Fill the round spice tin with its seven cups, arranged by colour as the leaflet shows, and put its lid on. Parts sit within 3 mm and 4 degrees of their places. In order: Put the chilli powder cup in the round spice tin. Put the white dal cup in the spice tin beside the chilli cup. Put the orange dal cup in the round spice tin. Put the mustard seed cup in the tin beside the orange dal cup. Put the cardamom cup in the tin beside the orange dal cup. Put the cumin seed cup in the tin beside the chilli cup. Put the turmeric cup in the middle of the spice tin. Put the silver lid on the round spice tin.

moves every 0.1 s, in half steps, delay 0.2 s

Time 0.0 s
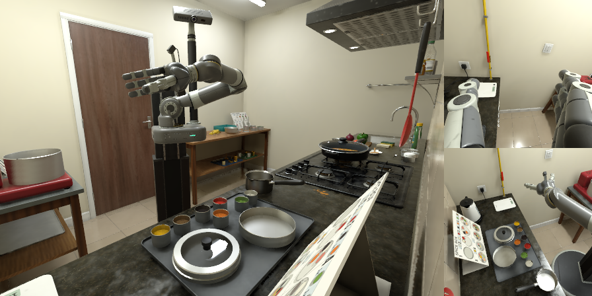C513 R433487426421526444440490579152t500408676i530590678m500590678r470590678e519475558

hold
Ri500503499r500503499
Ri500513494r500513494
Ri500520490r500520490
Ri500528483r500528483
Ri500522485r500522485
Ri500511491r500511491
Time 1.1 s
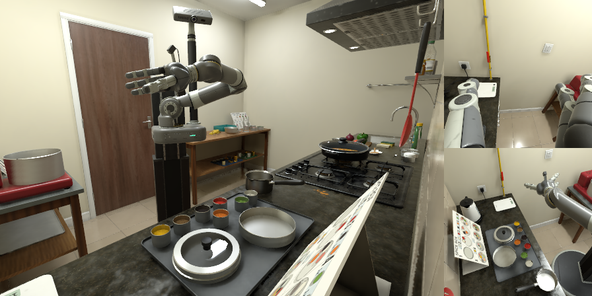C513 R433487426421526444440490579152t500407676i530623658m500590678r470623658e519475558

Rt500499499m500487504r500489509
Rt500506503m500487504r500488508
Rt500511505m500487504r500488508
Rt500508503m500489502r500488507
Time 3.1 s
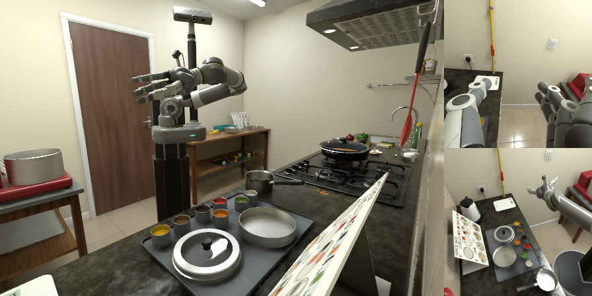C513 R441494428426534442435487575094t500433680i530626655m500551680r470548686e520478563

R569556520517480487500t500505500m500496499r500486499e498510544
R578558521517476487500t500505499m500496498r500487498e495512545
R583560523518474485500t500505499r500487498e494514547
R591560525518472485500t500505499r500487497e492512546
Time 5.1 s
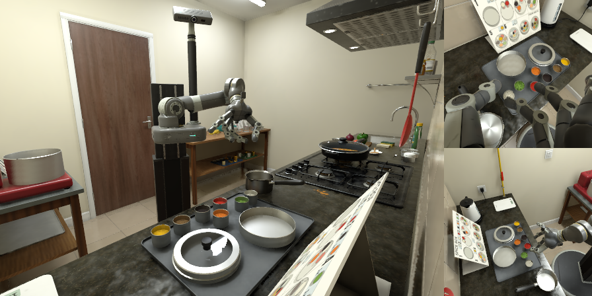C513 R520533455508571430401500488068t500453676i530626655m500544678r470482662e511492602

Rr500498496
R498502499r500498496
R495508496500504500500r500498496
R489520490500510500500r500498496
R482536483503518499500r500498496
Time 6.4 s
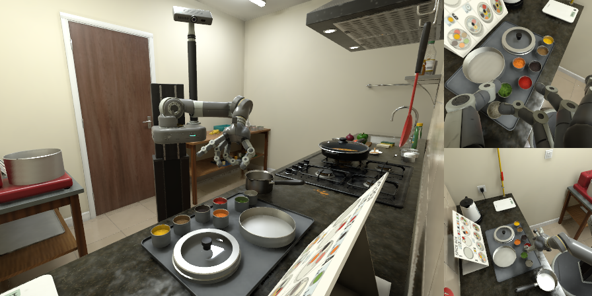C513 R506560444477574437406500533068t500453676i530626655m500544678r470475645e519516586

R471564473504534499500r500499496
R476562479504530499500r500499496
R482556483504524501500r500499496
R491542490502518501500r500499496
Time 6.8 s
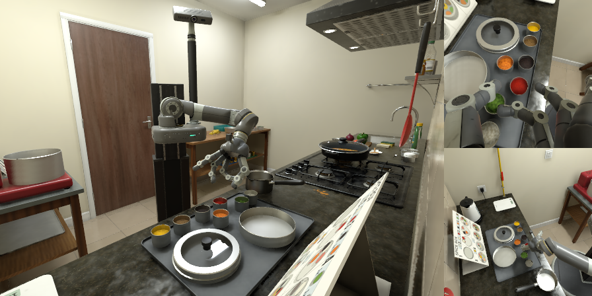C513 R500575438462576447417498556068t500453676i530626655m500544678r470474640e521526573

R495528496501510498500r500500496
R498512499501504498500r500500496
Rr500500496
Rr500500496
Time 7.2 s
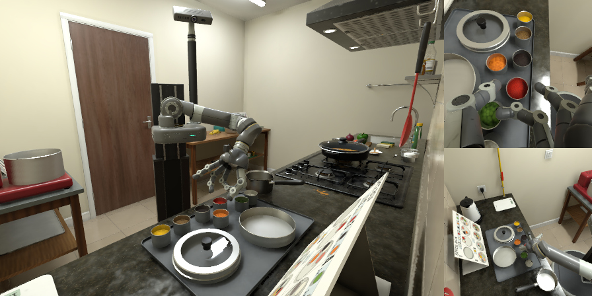C513 R498582437458577452423498564068t500453676i530626655m500544678r470474635e521530569

Rr500500496
R500500500r500500496
R498508499r500500496
R498518499r500500496
R498526499r500500496
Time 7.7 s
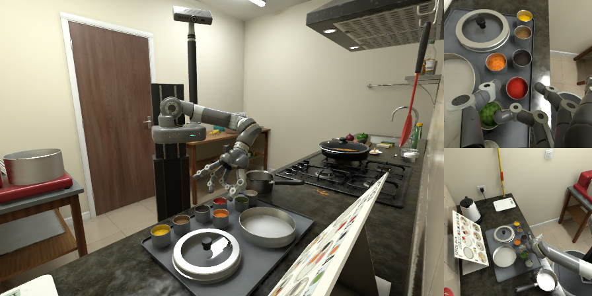C513 R498582437458577452423498564068t500453676i530626655m500544678r470473629e521530569

R498530499r500500496e499506497
R498526499r500501496e502494501
R500518500r500501496e503490499
R499510502r500501496e501494503
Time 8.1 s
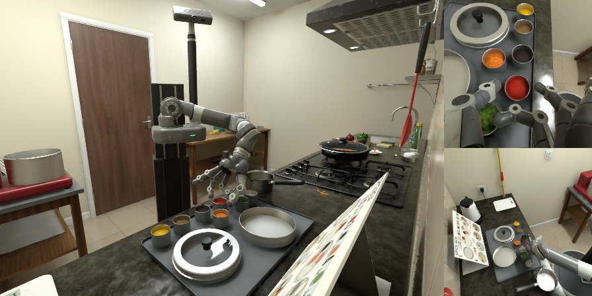C513 R498588436458577452423498564068t500453676i530626655m500544678r470474624e521532568

Rr500501496
hold
Rr500500499
Rt500508500m500491500
hold
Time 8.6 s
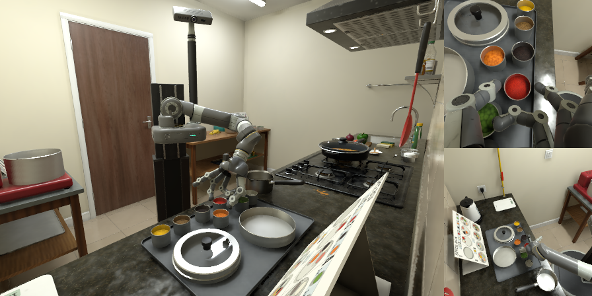C513 R498590437458577452423498564068t500453676i530626655m500544678r470475619e521531569

Rm500491500
Rm500494500
Rt500502500m500494500
Rt500504499m500492500
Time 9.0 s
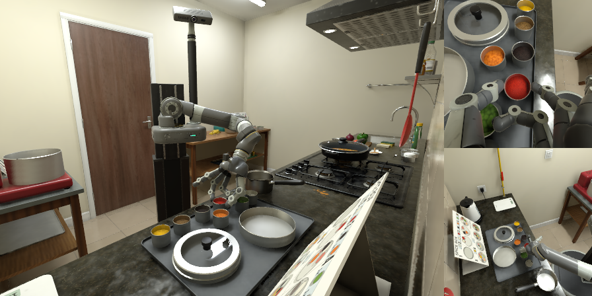C513 R498589437458577452423498564052t500459676i530626655m500535678r470475619e521531569

Rt500505499m500491500
Rt500507499m500491499
Rt500508499m500490498
Rt500509498m500489497
Rt500510498
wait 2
R500488500500498500500
R500472500500494500500
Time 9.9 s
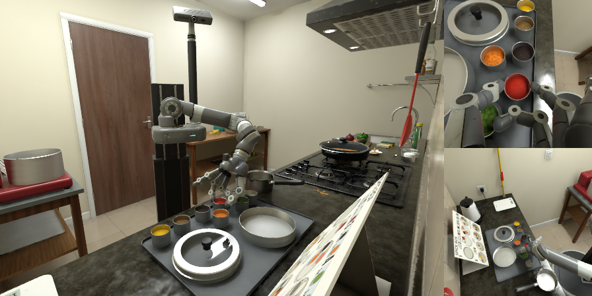C513 R498589437458577452423498564050t500461676i530626655m500534679r470475619e521531569

R498444499500490500500
R500424500500484500500
R513426494500478500500
R528440486500472500500
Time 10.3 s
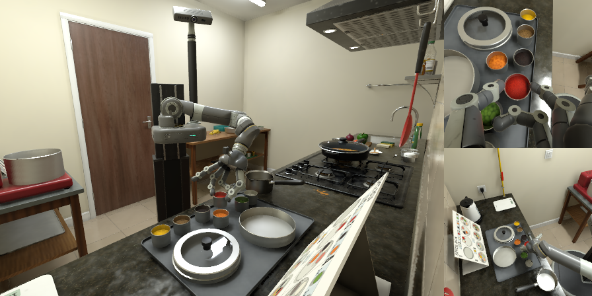C513 R498578436462577448418498557050t500461676i530626655m500535679r470475619e523523571

R542464476499468502500
R550486471499466502500
R555496468498464499500e502484494
R558498467498464499500
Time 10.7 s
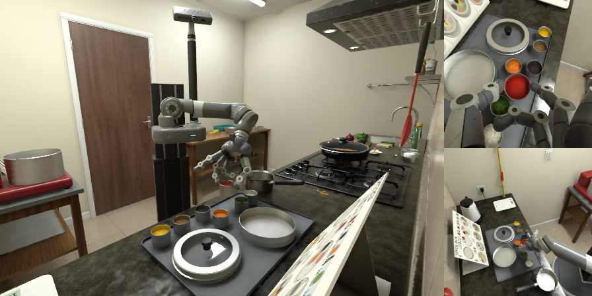C513 R507570432474577441407497537050t500461676i530626655m500535679r470475619e523513571

R558500467498464499500
R557500469499464497500
R552504472501464498500
R545508475500464500500
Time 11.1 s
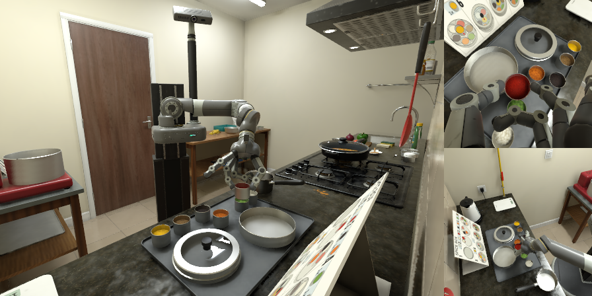C513 R520570425491577436401497510050t500461676i530626655m500535679r470475619e524508567

R537516479498466499500
R532522481499470497500
R518522489499478497500e501506484
R508518496501486498500
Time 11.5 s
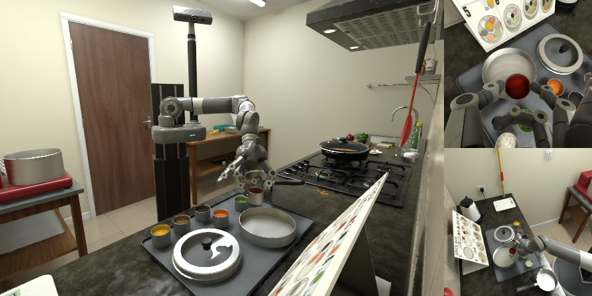C513 R529573420507577436401497485050t500461676i530626655m500535679r470475619e525503561

R502512501
hold
hold
hold
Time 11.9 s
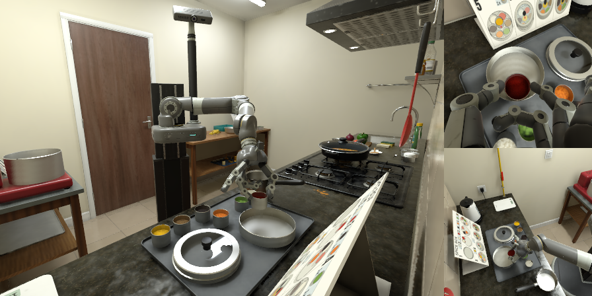C513 R530576419512577437402498479050t500461676i530626655m500535679r470475619e525505560

R500508500
R500518500
R500524500
R500526500
R500530500
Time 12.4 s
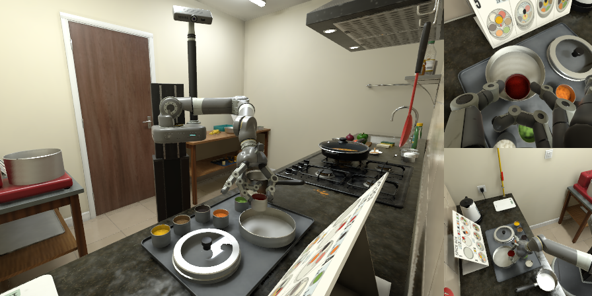C513 R530578419512577437402498479050t500461676i530626655m500535679r470475619e525507560

R500536500
R500532500
R500526500
R500514500
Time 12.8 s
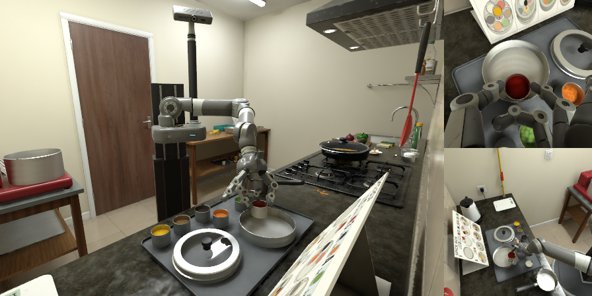C513 R531586419511577437402498479050t500461676i530626655m500535679r470475619e525511559

hold
hold
R499500502
Rt500493500m500509500
Rt500488500m500510500
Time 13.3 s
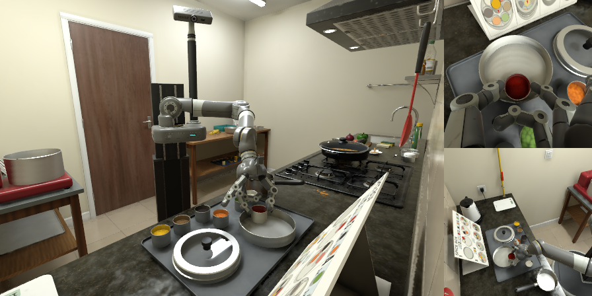C513 R531588419512577437402498479050t500461676i530626655m500535679r470475619e525512559

Rt500483499m500511500
Rt500491500
Rt500499500m500502500
Rt500505500m500499499
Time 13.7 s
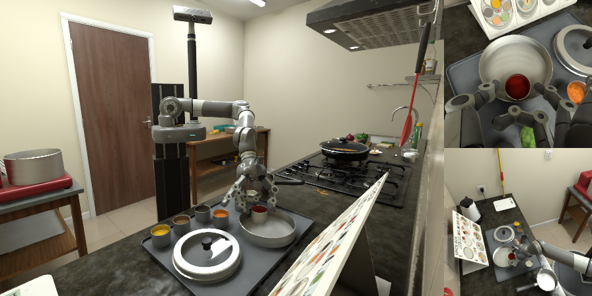C513 R531588419512577437402498479074t500448676i530626655m500545679r470475619e525512559

hold
hold
hold
hold
R500488500
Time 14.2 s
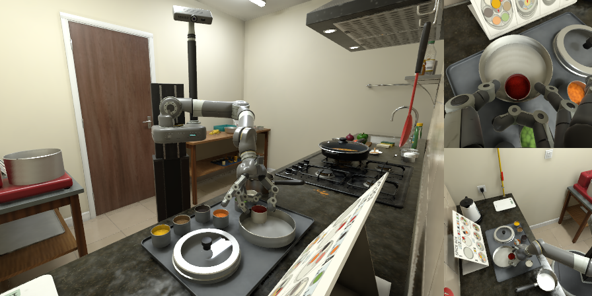C513 R531588419512577437402498479069t500452676i530626655m500544678r470475619e525512559

R500472500502502501500e501484504
R499450510504506501500
R500440525506510500500
R497454556508516501500
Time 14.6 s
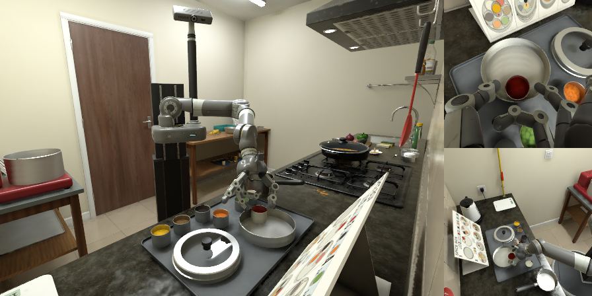C513 R531583420510577438402498481068t500453676i530626655m500544678r470475619e525508560

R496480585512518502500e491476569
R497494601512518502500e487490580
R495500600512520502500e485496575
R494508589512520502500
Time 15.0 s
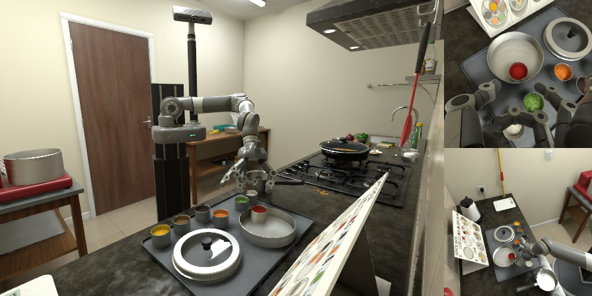C513 R530576437503582443400499493068t500453676i530626655m500544678r470475619e523501573

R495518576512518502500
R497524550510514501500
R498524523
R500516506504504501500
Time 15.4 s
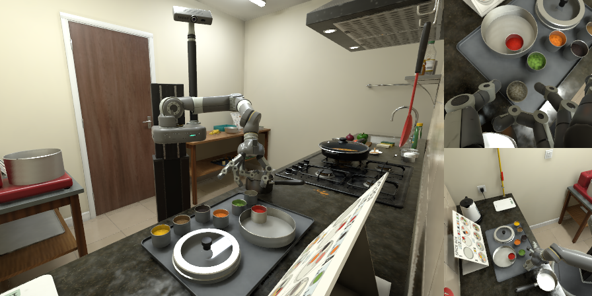C513 R528579453496586449400498506068t500453676i530626655m500544678r470475619e520502585

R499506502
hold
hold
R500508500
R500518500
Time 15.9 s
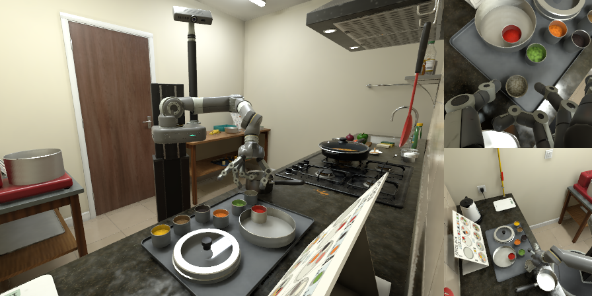C513 R528581454494586450400498507068t500453676i530626655m500544678r470475619e520503585

R500528500
R499532502
R499528502
R500520500
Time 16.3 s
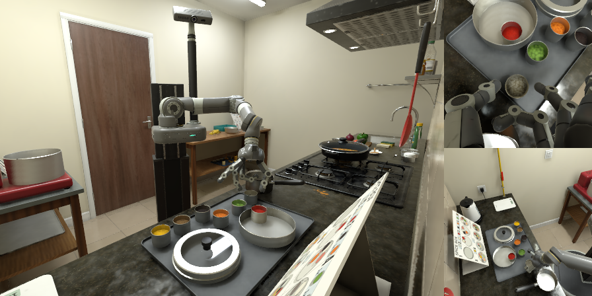C513 R528586454494587450400498508068t500453676i530626655m500544678r470475619e520506584

hold
R498502499
hold
hold
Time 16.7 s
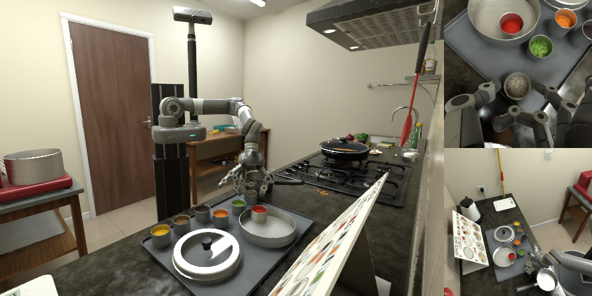C513 R528589454494587450400497507068t500453676i530626655m500544678r470475619e520507584

Rt500509500m500491500
hold
Rt500507500m500491500
Rm500494500
Rt500503500m500495500
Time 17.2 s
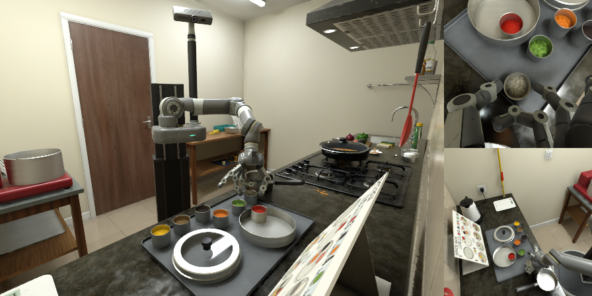C513 R528589454494587450400498507055t500459676i530626655m500537678r470475619e520507584

Rt500505500m500492500
Rt500506500m500491499
Rt500507500m500490499
Rm500489498
Rt500508499m500488497
Rt500507498
hold
R500500500
R500490500
R500476500e499492504
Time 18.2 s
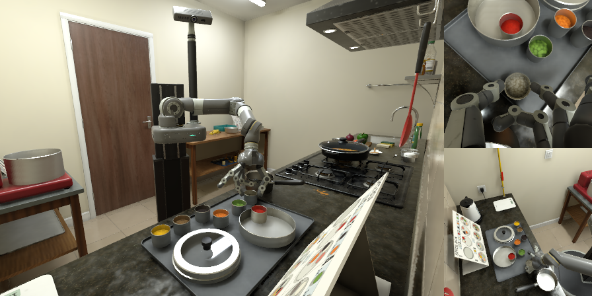C513 R528589454494587450400498507050t500461676i530626655m500534679r470475619e520507584

R500452500
R499432496
R496426480500502500500
R491430459
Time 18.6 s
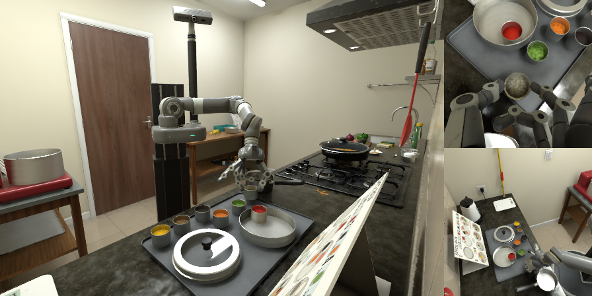C513 R528580454494587450400498507050t500461676i530626655m500534679r470475619e520502585

R488456430500502500500
R486486413500504500500e518496417
R483498403500504500500e517510409
R485500404
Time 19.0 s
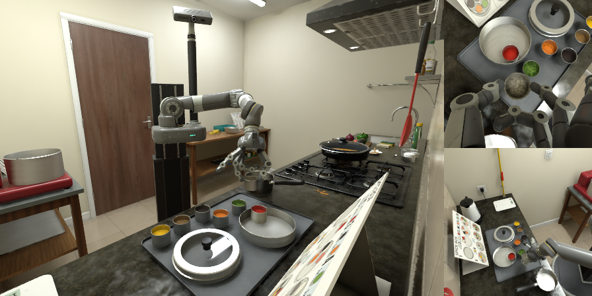C513 R526570440493587451400497510050t500461676i530626655m500534679r470475619e523496572

R485500404498502499500
R484502406
R487512417501502498500
R489522433499502497500
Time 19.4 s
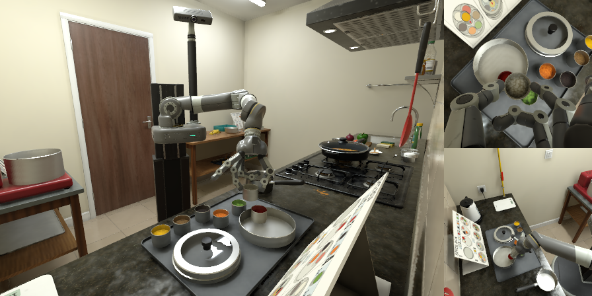C513 R523570419492587451401497512050t500461676i530626655m500534679r470475619e524497551

R493526459498502499500
R497522484
R499512496
R500504500
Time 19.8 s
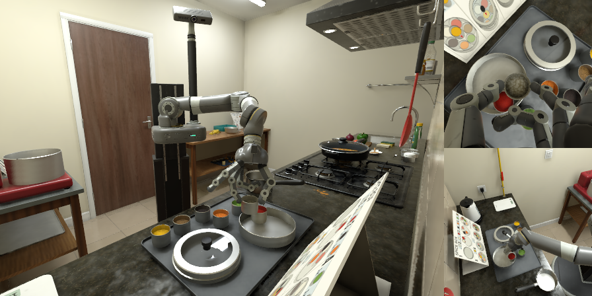C513 R521575409491587451401497513050t500461676i530626655m500534679r470475619e524500540

hold
hold
R502508501
R500516500
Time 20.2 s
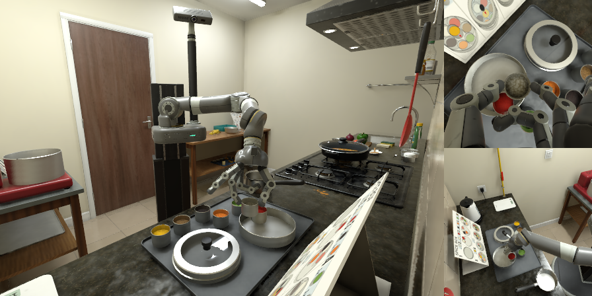C513 R521576409491587451401497513050t500461676i530626655m500534679r470475619e524501540

R500520500e501518503
R500524500
R500530500
R500532500
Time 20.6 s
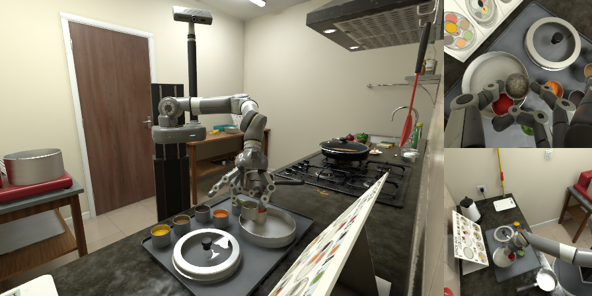C513 R522580409491587451401497513050t500461676i530626655m500534679r470475619e524504540

R500528500
R500522500
R500512500
R500504500
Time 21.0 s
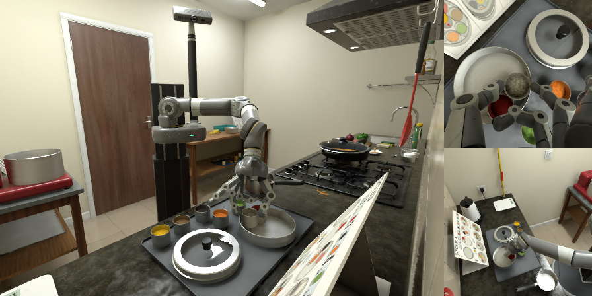C513 R522587409491587451401497513050t500461676i530626655m500534679r470475619e524507540

hold
hold
Rt500490500m500510500
Rt500485499
Rt500483500m500511501
